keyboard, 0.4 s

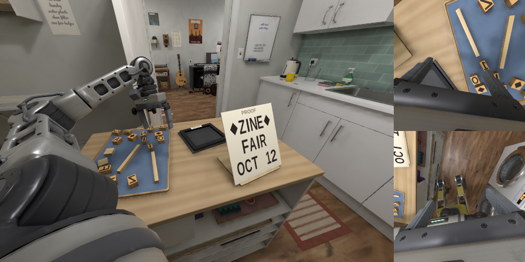R 299 -16 -21, 0 100 0, 71 0 -71, 110. L -156 254 455, 15 98 -16, -92 20 33, 110. Base. Head 45 32. Camera 414, 0 52 85, 100 0 0

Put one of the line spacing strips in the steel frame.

L> a73 f22 s18 i4 q7 j4
